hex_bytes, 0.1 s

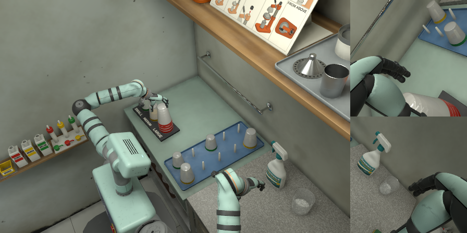R 143 1039 581, 0 100 0, 87 0 48, 81, tips 13 -10 103, 18 89 104, 3 90 105. L -231 1230 1248, 0 100 1, -95 0 -32, 74, tips 13 4 104, 18 -82 105, 3 -82 105. Base. Camera 1478, -8 72 69, 99 12 0

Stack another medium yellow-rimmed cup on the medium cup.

8008008008008008000008008008008008008008008008009217D982E7FE7FE8C716E800800800800800800800800800800800800
